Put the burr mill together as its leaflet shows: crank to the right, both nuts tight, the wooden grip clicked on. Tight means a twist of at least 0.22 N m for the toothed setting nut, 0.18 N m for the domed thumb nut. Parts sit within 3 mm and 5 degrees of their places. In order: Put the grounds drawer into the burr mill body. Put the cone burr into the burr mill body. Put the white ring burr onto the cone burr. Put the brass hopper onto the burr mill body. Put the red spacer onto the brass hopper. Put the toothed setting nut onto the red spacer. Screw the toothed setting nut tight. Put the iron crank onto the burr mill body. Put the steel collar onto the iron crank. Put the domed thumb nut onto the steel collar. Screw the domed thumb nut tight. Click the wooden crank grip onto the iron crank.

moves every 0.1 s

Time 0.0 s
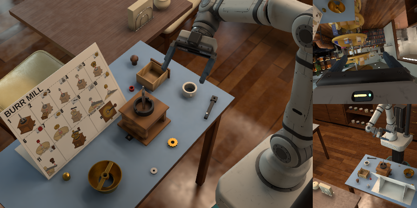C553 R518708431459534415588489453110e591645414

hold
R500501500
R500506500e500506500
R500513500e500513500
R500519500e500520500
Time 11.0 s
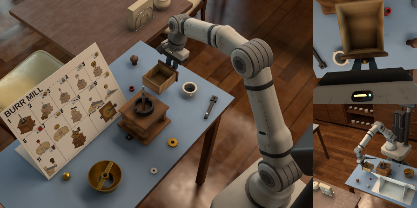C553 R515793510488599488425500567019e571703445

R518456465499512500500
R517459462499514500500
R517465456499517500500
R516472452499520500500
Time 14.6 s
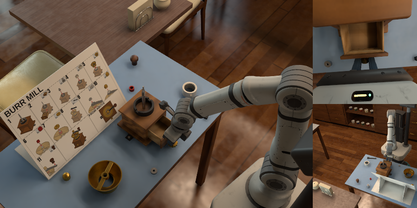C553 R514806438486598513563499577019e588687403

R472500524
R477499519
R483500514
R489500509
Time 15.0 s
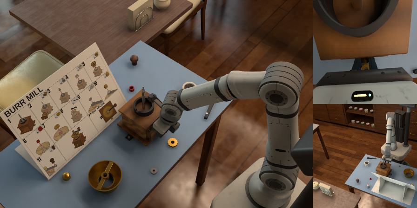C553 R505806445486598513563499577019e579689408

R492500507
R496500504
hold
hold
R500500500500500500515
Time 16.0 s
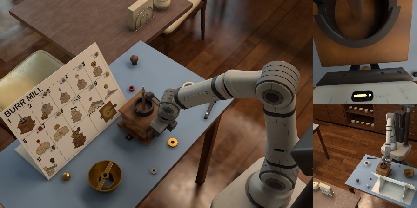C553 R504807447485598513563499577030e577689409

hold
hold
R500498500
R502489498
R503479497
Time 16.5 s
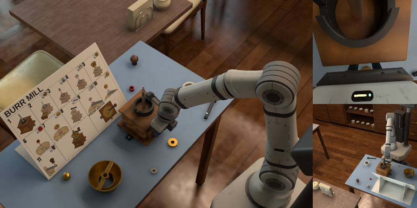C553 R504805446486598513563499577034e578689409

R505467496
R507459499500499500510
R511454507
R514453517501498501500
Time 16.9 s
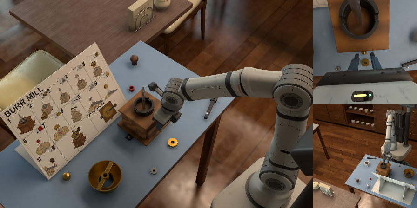C553 R507790446485598513563499578038e589687404

R515454527501497501500
R514456532502495502500
R505463539503493503500
R493473544503492504500
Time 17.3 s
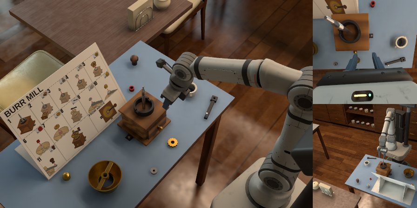C553 R512772459481597514557499582044e596686402

R478489547503490505500
R468503545504489506500
R462512542504489507500
R459516540504489507500
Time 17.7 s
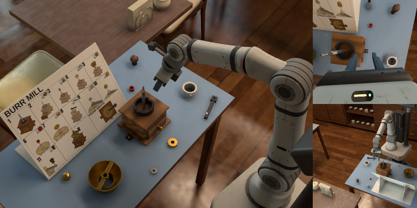C553 R502770475473595515547500589044e586688412

R458517539504489507500
R458517538503489507500
R459516538503489507500
R459517539503489507500
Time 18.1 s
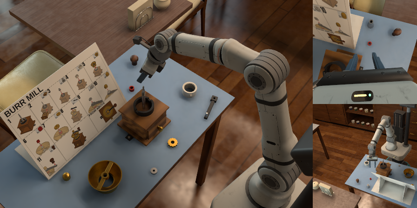C553 R484778492461591513530500595044e572694426

R458517538503489508500
R458517538502489508500
R459518536501489508500
R461520532501490507500
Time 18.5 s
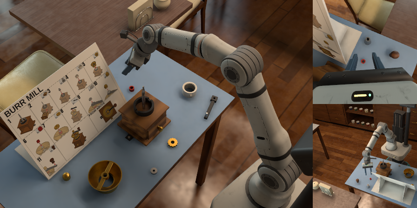C553 R467784507450586508515500599044e560706441

R470520521501494505500
R480519510
R489512502
R495506500500500500500
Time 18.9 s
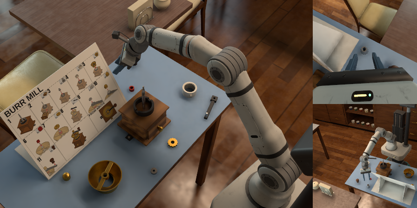C553 R458791513447584505510500600044e553715448

hold
R500500499
hold
hold
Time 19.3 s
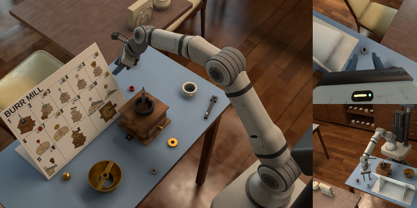C553 R458792513447584505509500600044e552715448

hold
R495506500
R490514499
R486521499
R486521499
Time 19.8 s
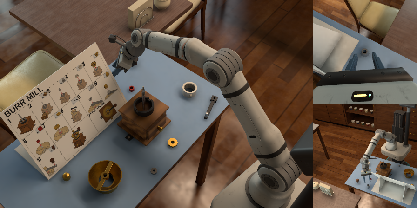C553 R454797513447584505510500600044e550718449

R488518500
R490515500
R495508501
R498503500
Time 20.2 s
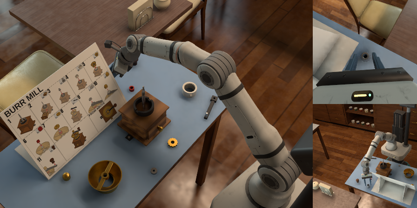C553 R450803513447585505509500600044e546722451

hold
hold
hold
R501500500500500500466
hold
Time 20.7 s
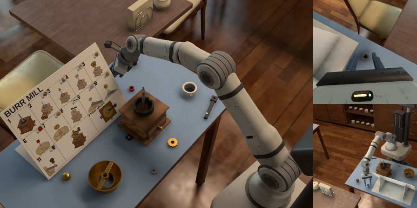C553 R450803513447584505510500600044e546722451

hold
hold
hold
hold
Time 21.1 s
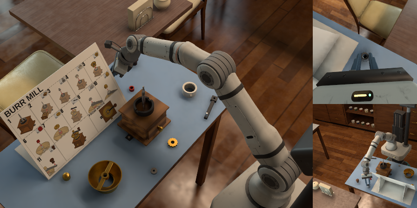C553 R450803513447584505510500600021e546722451

hold
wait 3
R500489500
R503477499
R513463497
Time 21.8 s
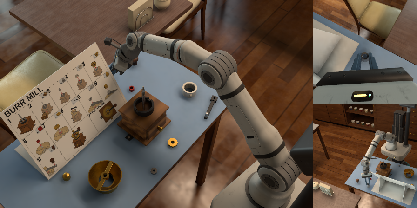C553 R451798513447585505509500600021e547721450

R525458494500501501500
R535456491500502501500
R539457488500503500500
R539458485500503499500
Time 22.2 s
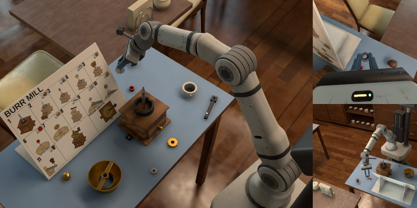C553 R463783510446584507512500599021e558708443

R537458481500503499500
R532458473500503500500
R527459467500504500500
R521461460500504500500
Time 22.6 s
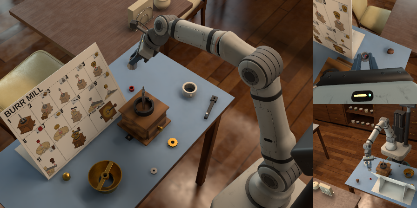C553 R477764498447584510518499598021e571696430

R517464456499503499500
R513465453499503500500
R512466453500503500500
R511466452500504500500
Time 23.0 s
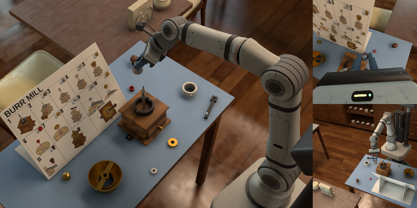C553 R483751480447584513522499597021e583689415

R512466452500504500500
R512467452499504500500
R511471455499503500500
R507490469
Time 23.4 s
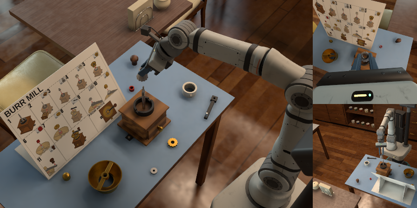C553 R488738461448584515528500596021e595686403

R503509484500501500500
R501515496
R501507499
R501501500
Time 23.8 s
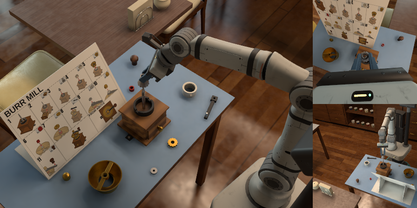C553 R489742459448584515528500596021e597686401

hold
hold
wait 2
R500507500
R500515500
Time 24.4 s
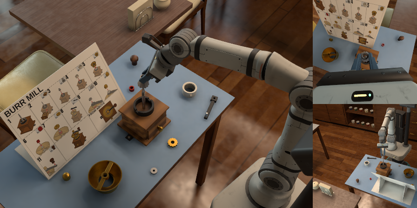C553 R488744459448584515528500596021e597686401

R500522500499500499500
R500525500
R500529500500500500500
R501532500
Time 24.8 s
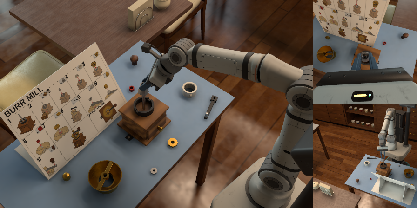C553 R488755459449584515528500596021e596686402

R501540499
R500546500
R500544500
R501535500
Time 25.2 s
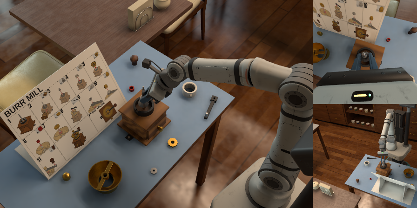C553 R488773459449585515528500596021e592686405

R501524500
R500516500
R500507500
hold
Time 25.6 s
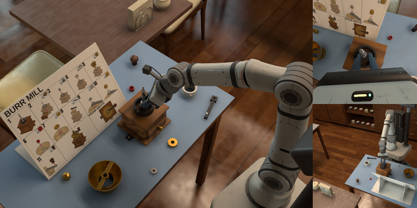C553 R488778459448584515528500596021e589687406

hold
R500500500500500500515
hold
hold
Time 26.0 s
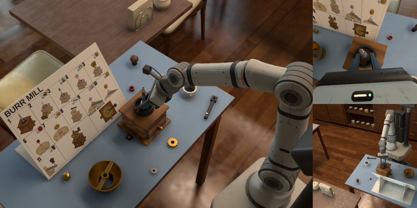C553 R488778459448584515528500596035e589687406

hold
R501499500
R506491498
R513482497500500500540
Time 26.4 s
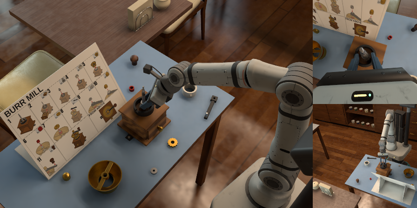C553 R489777459449584515528500596036e590687406

R523475500500500500540
R532477506500500500540
R539491517500499501537
R543508527
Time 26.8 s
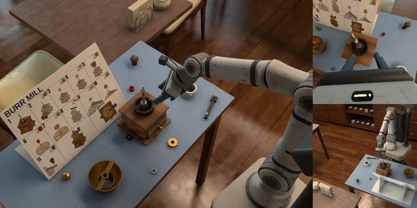C553 R501769461448584515528500596059e600685400

R543519535500499501500
R543520536501499502500
R545519535
R545520535501500501500
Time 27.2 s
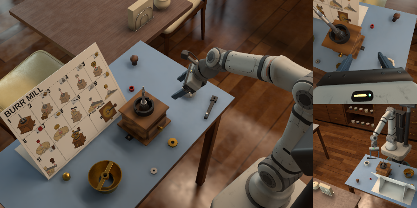C553 R521778477445582514526501597078e600686401

R544520536501500501500
R544521536501499501500
R544521535501499501500
R539522533501499501500
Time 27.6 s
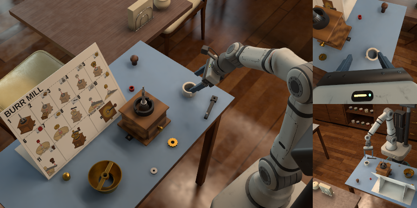C553 R538786491443581514525500597078e598686409

R521522525
R503522515
R495515506
R496507502
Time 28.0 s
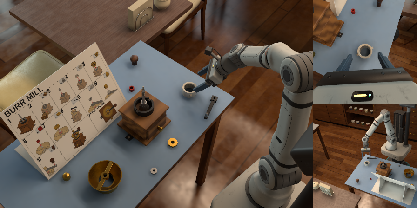C553 R540793497442581514524500597078e596688419

R499501500
hold
hold
R500500500
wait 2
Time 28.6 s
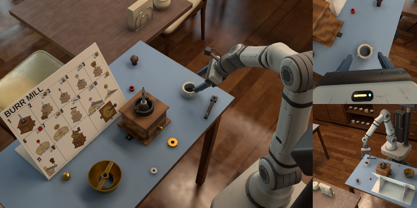C553 R540793497443581515524500597078e596688419

R495506501500498500500
R490513502500497500500
R486518504500497500500
R486518504500497501500
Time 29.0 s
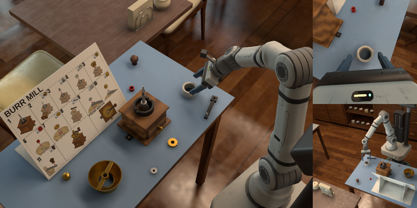C553 R536799498442581512521500598078e594689424

R488517503
R490514502
R494507501500500500500
hold
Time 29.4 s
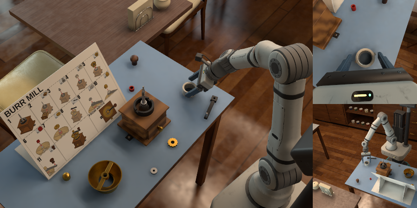C553 R533803499442580511519500598078e591691429

R500500500
hold
R500500500
R500500500500500500469
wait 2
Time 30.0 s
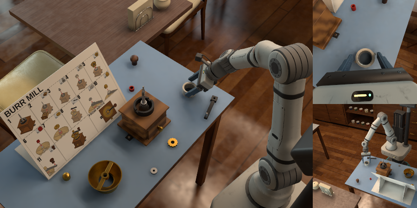C553 R533803499442580511519500598069e591691429

hold
hold
hold
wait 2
R500490500
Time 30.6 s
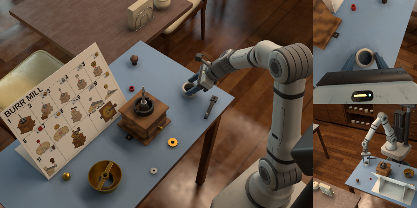C553 R533803499442580511519500598059e591691429

R498478499500501500500
R492465493500504500500
R484460486500508500500
R477457481500511500500
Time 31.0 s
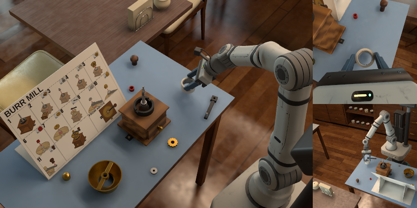C553 R531794497442580514523500597059e593688420

R473457478500513501500
R472457477500515501500
R472457476500515501500
R471457477500515500500
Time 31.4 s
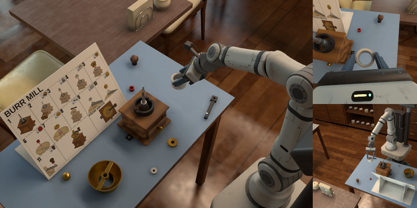C553 R520777488446580525541500591059e598686404

R471458477499515501500
R471458476499515501500
R473458476499515501500
R472458477500515500500
